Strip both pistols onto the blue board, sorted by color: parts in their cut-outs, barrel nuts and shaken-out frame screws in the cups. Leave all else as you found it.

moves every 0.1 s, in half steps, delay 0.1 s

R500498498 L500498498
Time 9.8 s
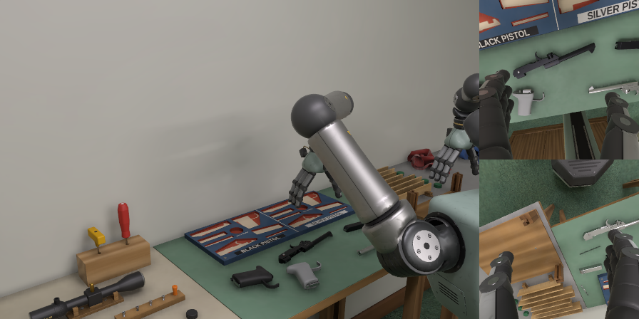C518 R668630598500600500407500464126t500425645i523574647m500574647r477574647e732555557 L557642581500600499593501536126t500576645i523426647m500426647r477426647e541562507

R500496498 L500496498
R500492498e498492502 L500492498e501494504
R500484498e497484504 L501484496e499484504
R501474496e497476504 L501474496e499476504
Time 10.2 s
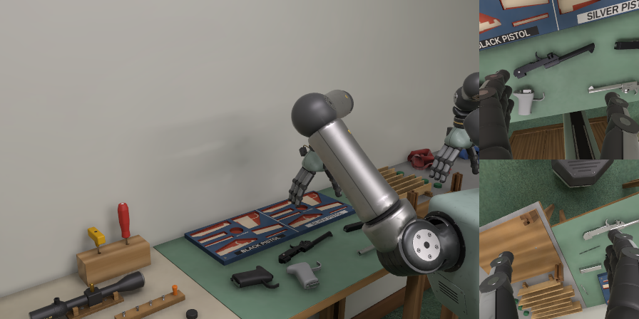C518 R668629598500600500407500464126t500425645i523574647m500574647r477574647e731555557 L557641581500600499593501536126t500576645i523426647m500426647r477426647e541561507

R501466496e497468504 L500466498e501470504
R500460498e498462502 L502460498e501464504
R500454498e496458501 L502456498e503458504
R500448498e494454499 L500448498e506454503
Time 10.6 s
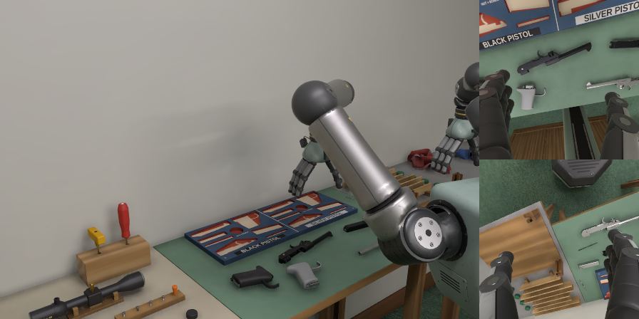C518 R668621598500600500407500464126t500425645i523574647m500574647r477574647e731548557 L557633581500600499593501536126t500576645i523426647m500426647r477426647e541554507

R500448498e494454499 L500446498e506454503
R503456496e496458501 L501454496e502460502
R502458498e498460502 L500458498e499460504
R500458498e497460504 L500460498e499460504
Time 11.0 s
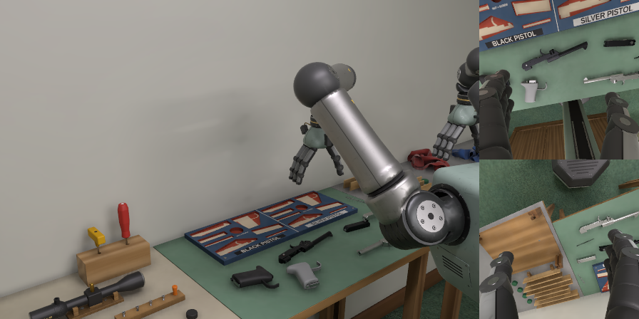C518 R668610598500600500407500464126t500425645i523574647m500574647r477574647e731538556 L557622581500600499593501536126t500576645i523426647m500426647r477426647e542544507

R500458498e496458503 L500458498e501460504
R500456498e496458501 L500456498e501458504
R501458496e498458502 L500458498e501460504
R501458496e498460502 L500458498e501460504
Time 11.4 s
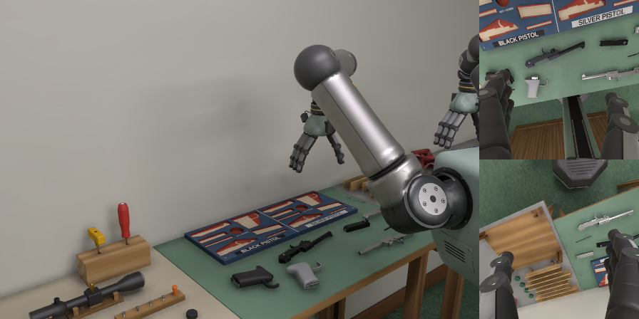C518 R668602598500600500407500464126t500425645i523574647m500574647r477574647e731529556 L557614581500600499593501536126t500576645i523426647m500426647r477426647e542535507

R500458498e497460504 L500458498e501460504
R500460498e497460504 L500460498e499460504
R500458498e497458504 L501458496e499460504
R500454498e496456501 L501454496e501458504
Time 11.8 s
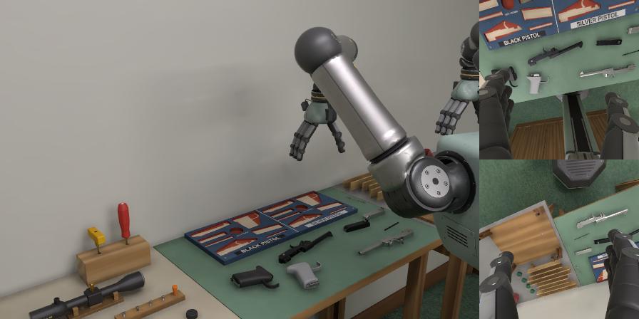C518 R668592598500600500407500464126t500425645i523574647m500574647r477574647e731520556 L557604581500600499593501536126t500576645i523426647m500426647r477426647e542526507

R501456496e496458501 L500456498e501458504
R501458496e498460502 L502458498e503460504
R500458498e497460504 L502458498e501462504
R500456498e496458503 L500456498e501460504
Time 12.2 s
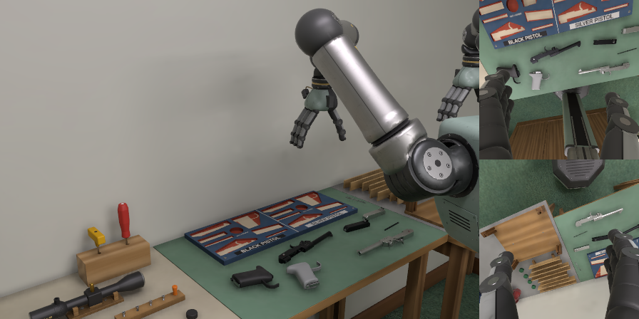C518 R668583598500600500407500464126t500425645i523574647m500574647r477574647e731511556 L557595581500600499593501536126t500576645i523426647m500426647r477426647e542517507

R502460498e497460504 L501460496e499462504
R500458498e498458502 L501458496e501460504
R501458496e497460504 L501458496e501460504
R501458496e497458504 L500458498e501458504
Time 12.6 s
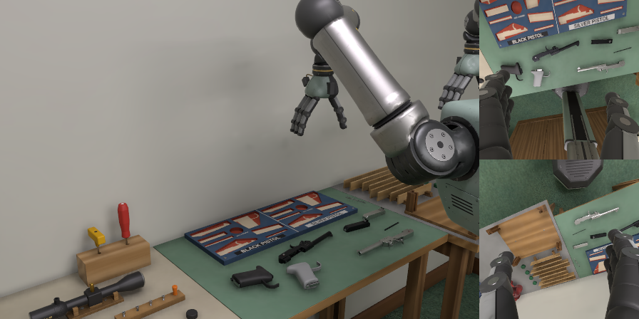C518 R668574598500600500407500464126t500425645i523574647m500574647r477574647e731502556 L557586581500600499593501536126t500576645i523426647m500426647r477426647e542508507

R500456498e496458503 L500456498e501458504
R500456498e496458501 L500456498e501458504
R501458496e496458501 L500456498e501460504
R501458496e498460502 L501458496e501460504
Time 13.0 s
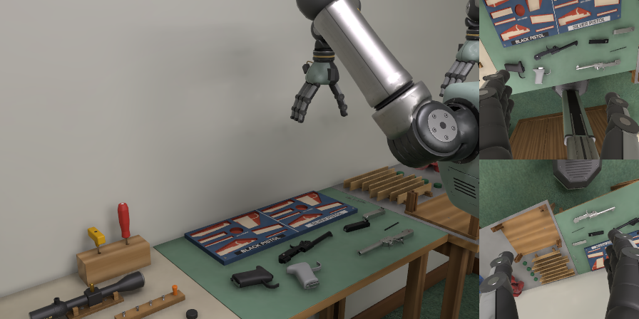C518 R667564598500600500407500464126t500425645i523574647m500574647r477574647e731492556 L557577581500600499593501536126t500576645i523426647m500426647r477426647e542499507

R500458498e496460503 L503458496e501460504
R500456498e496458503 L502456498e501460504
R503460496e497460504 L500460498e499462506
R503470496e501464506 L501470496e497466506
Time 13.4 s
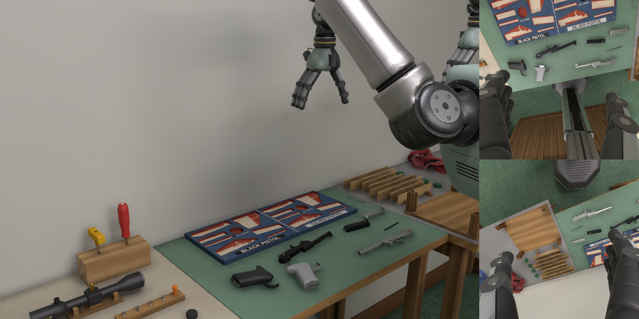C518 R668555598500600500407500464126t500425645i523574647m500574647r477574647e731483556 L557568581500600499593501536126t500576645i523426647m500426647r477426647e542489507

R500476498e499470508 L501476496e497472506
R500484498e497482506 L500484498e499482506
hold
hold
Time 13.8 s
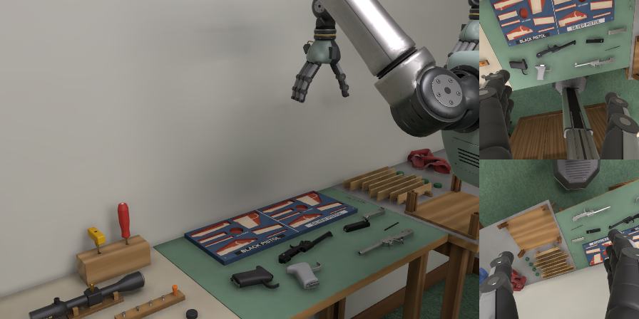C518 R668551598500600500407500464126t500425645i523574647m500574647r477574647e732477557 L557564581500600499593501536126t500576645i523426647m500426647r477426647e541483507

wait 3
Ri500504498r500504498
Ri500513494r500513494
Ri500519490r500519490
Ri500524485r500524485
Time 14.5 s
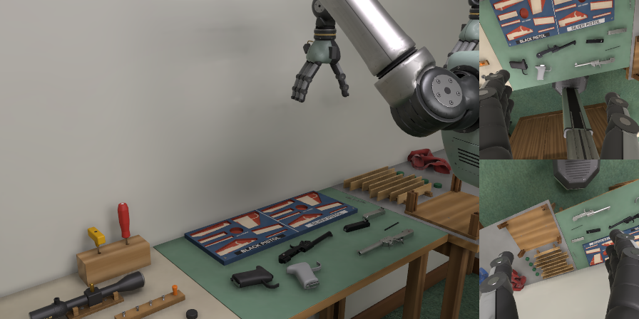C518 R668551598500600500407500464126t500425645i523577645m500574647r477577645e732477557 L557563581500600499593501536126t500576645i523426647m500426647r477426647e541483507

Ri500518487r500518487
hold
Ri500505496r500505496
hold
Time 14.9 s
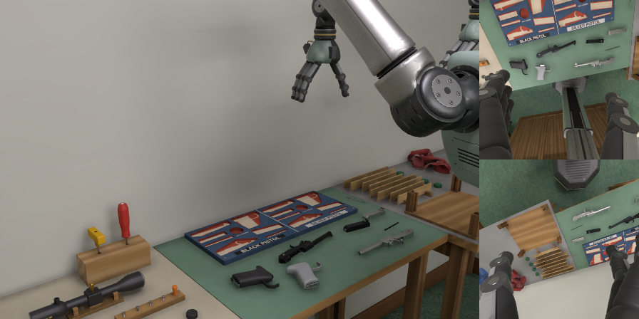C518 R668551598500600500407500464126t500424645i523600631m500574647r477600631e732477557 L557563581500600499593501536126t500576645i523426647m500426647r477426647e541483507

R501500496t500501500i500501499m500499500r500501499 Lt500498500i500502500m500502500r500502500
R503512494500494500500t500505500m500495500 Lt500495500i500505500m500505500r500505500
R507532493500484500500t500508500m500492500 Lt500492500i500508500m500508500r500508500
R518570488500468500500t500511500m500490500 Lt500490500i500510500m500510500r500510500
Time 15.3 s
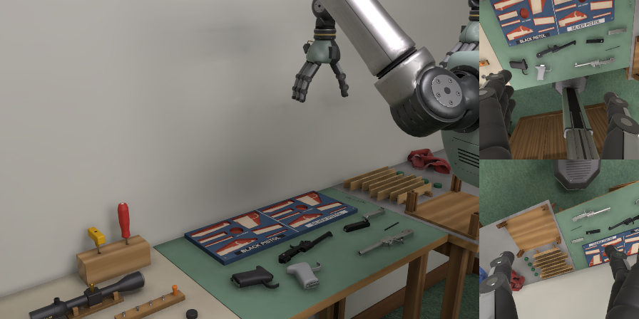C518 R668552598500600500407500462126t500426645i523602629m500572647r477602629e732478557 L557563581500600499593501536126t500574645i523428647m500428647r477428647e541483507

R527606481500456500500t500511500m500490500e543554544 Lt500490500i500510500m500510500r500510500
R533626478500448500500t500509500m500489500e546566552 Lt500491500i500511500m500511500r500511500
R533634478500442500500t500507500m500489500e541578558 Lt500493500i500511500m500511500r500511500
R531636478502440500500t500506499m500489499e533580555 Lt500494500i500511500m500511500r500511500
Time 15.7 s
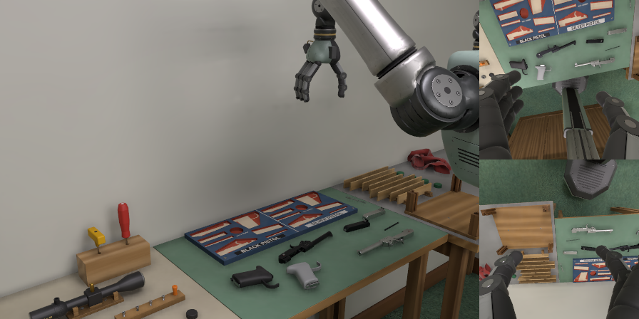C518 R673577594501600499427500432102t500439646i523602629m500558647r477602629e740488565 L557563581500600499593501536102t500562645i523442647m500442647r477442647e541483507

R529636476502442500500t500506499m500489499 Lt500494500i500511500m500511500r500511500
R529632476500442500500t500507499m500489497e520580547 Lt500493500i500511500m500511500r500511500
R532634474500442500500t500508500m500489493e518594547 Lt500492499i500511500m500511500r500511500
R531636476500442500500t500508500m500489489e516604545 Lt500491499i500505500m500505500r500505500
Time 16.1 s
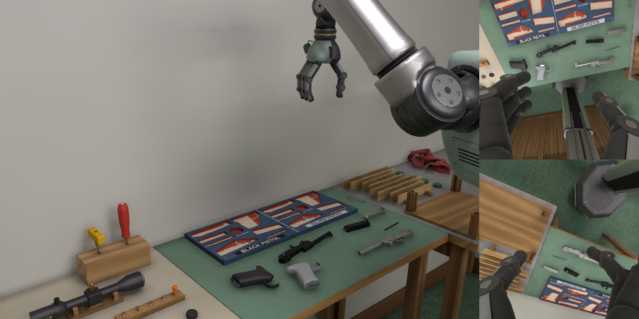C518 R680607589500600500464500407081t500445645i523602629m500544645r477602629e747505576 L557563581500600499593501536083t500555646i523455647m500455647r477455647e541483507

R529632478500442500500t500509499m500489487e513604538 Lt500490500i500505500m500505500r500505500
R526632473502442500500t500509496m500490490 Lt500490500
R520632468502444500500t500509493m500490495 Lt500499500i500502500m500502500r500502500
R522628471500444500500t500509490m500490498e500590518 Lt500491499i500507499m500507499r500507499
